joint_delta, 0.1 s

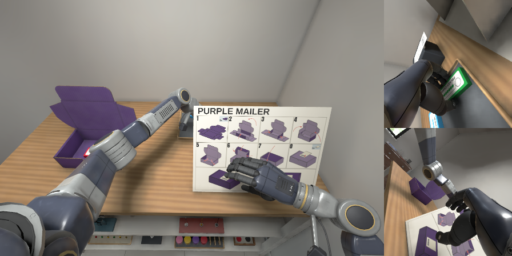R joints 97 30 -97 121 103 -62 -75, 368 -60 143, 37 65 -66, 2 70 71, 60, tips 15 10 124, 21 85 126, 4 85 125, -12 86 121, -27 87 109. L joints 12 69 -61 35 91 -59 -89, 694 53 21, 37 -4 -93, -1 100 -5, 40, tips 14 -22 124, 21 -77 125, 4 -77 125, -12 -72 122, -27 -74 109. Torso joints 529. Base. Head 12 44. Camera 113 16 574, 70 15 -69, 21 -98 0

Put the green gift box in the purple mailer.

R501500499501500500500499t500500500i500500500m500500500r500500500l500500500 L507511499519491488523485t502487497i500510499m500506499r500499500l500500500 B500500500
